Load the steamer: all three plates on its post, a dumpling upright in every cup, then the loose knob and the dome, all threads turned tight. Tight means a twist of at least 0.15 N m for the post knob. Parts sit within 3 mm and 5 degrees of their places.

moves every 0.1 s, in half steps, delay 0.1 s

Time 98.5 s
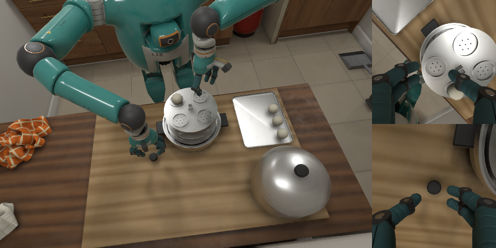C560 R457679328500600500596500527041t500470646i512529647m488528647e395599363 L510642371500600499443499418046t500532646i512469647m488469647e569581414

L602500508
L601500510
L601502510
L602510508
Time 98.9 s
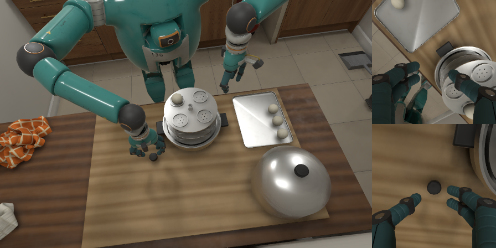C560 R457679328500600500596500527041t500470646i512529647m488528647e395599363 L532642372499600499443499418046t500532646i512469647m488469647e582582426

L597522508
L591536508
L585550506e526518539
L579564506
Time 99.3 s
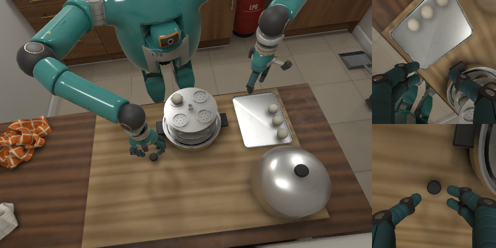C560 R457679328500600500596500527041t500470646i512529647m488528647e395599363 L555650374499600499443499418046t500532646i512469647m488469647e592588439

L571572505
L568576506
L566576505
L557572506
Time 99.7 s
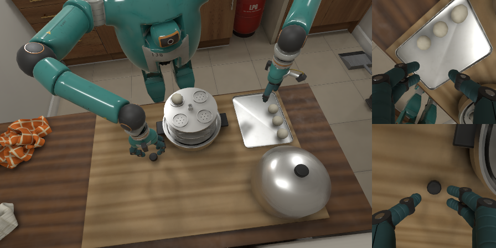C560 R457679328500600500596500527041t500470646i512529647m488528647e395599363 L569664374500600499443499418046t500532646i512469647m488469647e596592443

L547566505
L529548502
L515532501
L504516500
